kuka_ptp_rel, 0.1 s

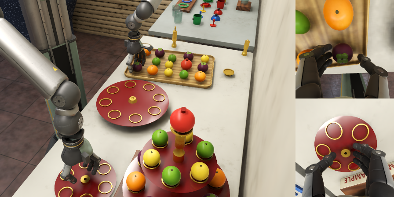R joints 78 30 -123 57 -51 11 31, 604 -332 845, 0 0 -100, -5 100 0, 43, tips 0 -32 145, 23 29 146, 0 29 146, -23 29 146. L joints 66 53 -125 125 -48 -41 -101, 248 239 839, 0 -1 -100, 31 -95 1, 67, tips 0 43 145, 23 -41 147, 0 -41 147, -23 -41 147. Torso joints 888. Base. Camera 1129 -557 1585, -55 55 -63, 71 70 0

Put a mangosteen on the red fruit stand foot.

R: GRIP(43.2)
L: PTP_REL {A1 -0.60, A2 -0.47, A3 -0.01, A4 -0.91, A5 0.76, A6 0.02, A7 -0.57}
L: GRIP(53.1)
L: SET_thumb({thumb_x 0.0, thumb_y -3.2, thumb_z 0.0})
L: SET_index({index_x 0.0, index_y 4.1, index_z 0.0})
L: SET_middle({middle_x 0.0, middle_y 4.1, middle_z 0.0})
L: SET_ring({ring_x 0.0, ring_y 4.1, ring_z 0.0})
